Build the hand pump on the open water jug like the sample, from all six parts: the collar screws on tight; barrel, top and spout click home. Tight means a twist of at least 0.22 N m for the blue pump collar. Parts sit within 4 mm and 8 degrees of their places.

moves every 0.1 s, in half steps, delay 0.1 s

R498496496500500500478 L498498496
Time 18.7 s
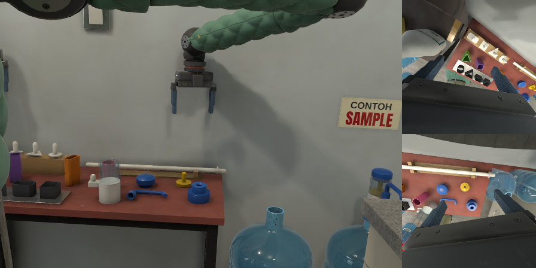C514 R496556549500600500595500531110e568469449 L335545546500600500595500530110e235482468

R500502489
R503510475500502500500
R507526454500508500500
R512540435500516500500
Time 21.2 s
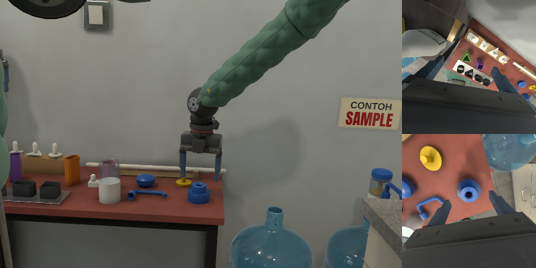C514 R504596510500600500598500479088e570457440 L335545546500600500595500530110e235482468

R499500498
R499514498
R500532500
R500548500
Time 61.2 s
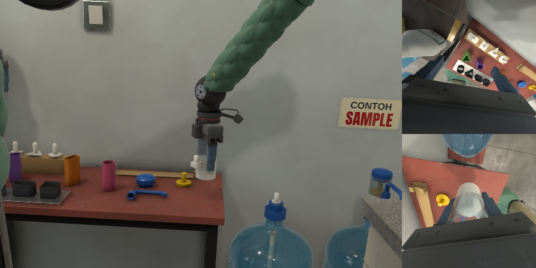C514 R514588515499600500542501409058e563436448 L335545546500600500595500530110e235482468

R606500515499456498500
R606500515500456500500
R606502515500456500500
R606504515502456499500
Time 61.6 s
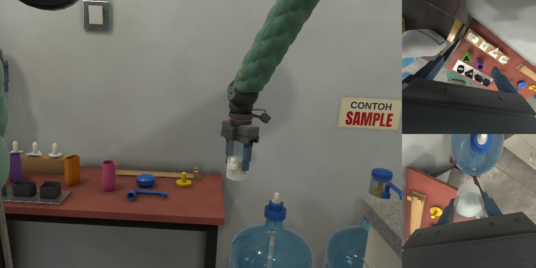C514 R534588518499600500565500424058e562432447 L335545546500600500595500530110e235482468

R606506517501460497500
R599512515501470497500
R585520513500480500500
R567526509500486500500
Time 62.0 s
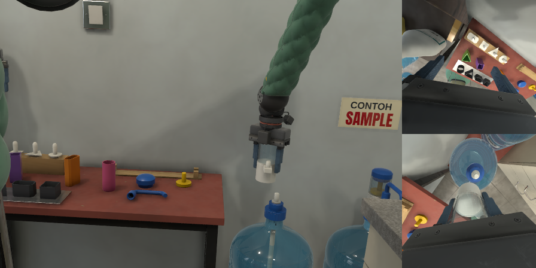C514 R558592522499600500583500444058e564436444 L335545546500600500595500530110e235482468

R541528505
R517526499
R503514497
hold
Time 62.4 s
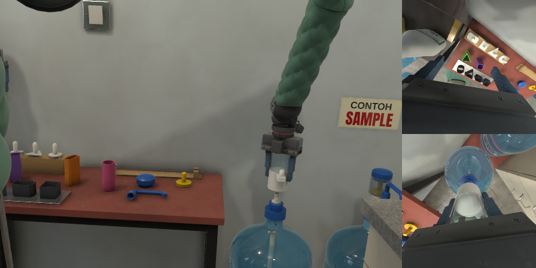C514 R564598523500600500585500447058e565441445 L335545546500600500595500530110e235482468

R497496497
hold
hold
hold
hold
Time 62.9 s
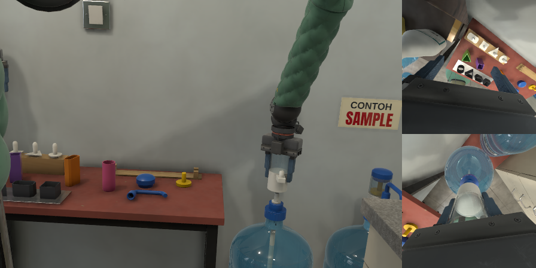C514 R564598523500600500585500447058e566442445 L335545546500600500595500530110e235482468

R497494499
R497494499
hold
hold
R503510497
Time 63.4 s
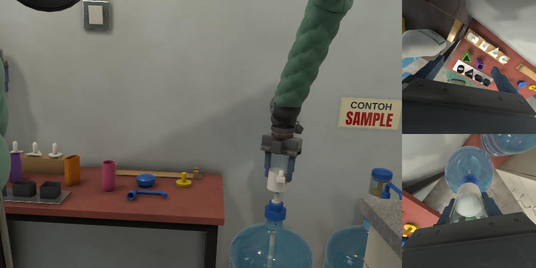C514 R563598523500600500585500447058e566442445 L335545546500600500595500530110e235482468

R503524497500498500500
R503536497
R502540499
R499540498
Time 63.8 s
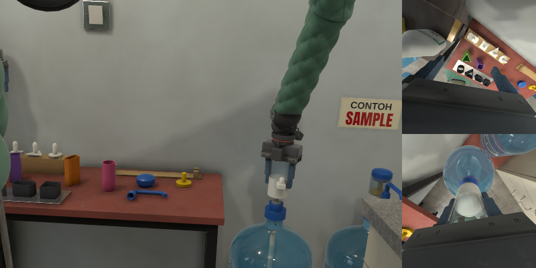C514 R564604523500600500585500448058e566446446 L335545546500600500595500530110e235482468

R498536496
R498528496
R498524496
R499524498
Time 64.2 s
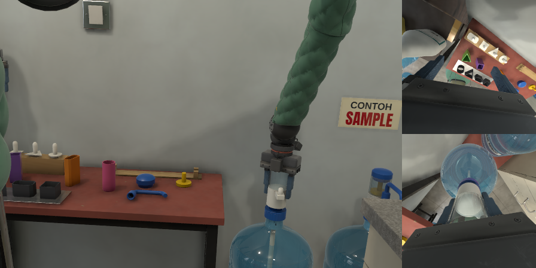C514 R564612523499600500585500448058e567453448 L335545546500600500595500530110e235482468

R499528498
R499532498
R499538498502500499500
hold
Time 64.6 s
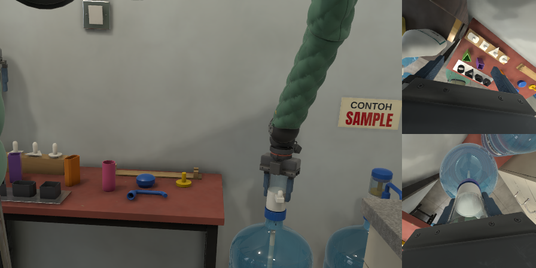C514 R564615523500600500585500447058e567457448 L335545545500600500595500530110e235482468

hold
R501518497
R501508497
R501500497
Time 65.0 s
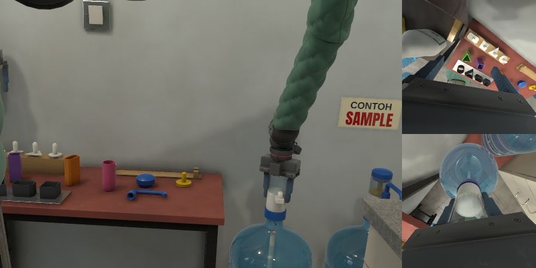C514 R564615523500600500585500447058e567458448 L335546546500600500595500531110e236482469

R499492498
hold
R499490498
hold
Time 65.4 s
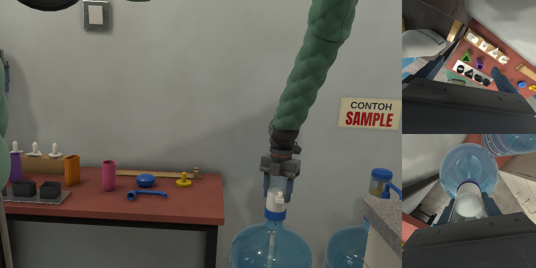C514 R564615523500600500585500447058e567456448 L335546546500600500595500530110e235482468

hold
R499492498500500500517
hold
hold
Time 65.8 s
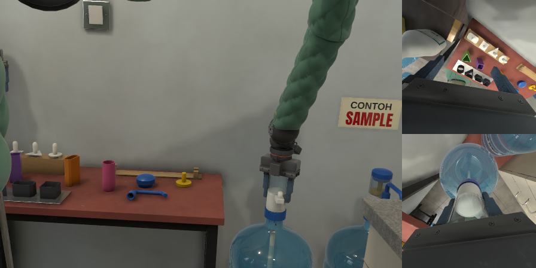C514 R564614523500600500585500447071e567456448 L335545546500600500595500530110e235482468

hold
R499494498
R499478498
R499456498
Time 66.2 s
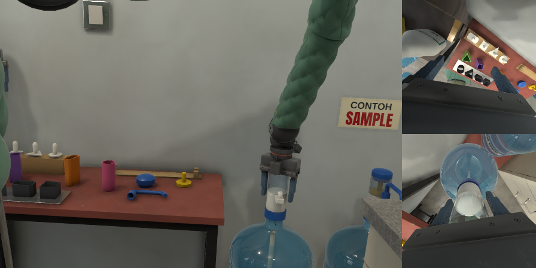C514 R564613523500600500585500447075e567456448 L335545546500600500595500530110e235482468

R498432496
R498416496
R498408496
R497412497
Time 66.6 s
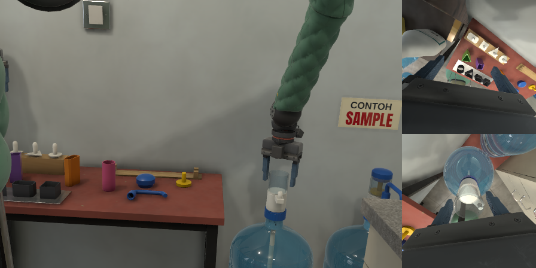C514 R564599523500600500585500447075e566444446 L335545546500600500595500530110e235482468

R493422499500500500500
R484434502500500500460
R457456507500502500500
R431476511500504500500
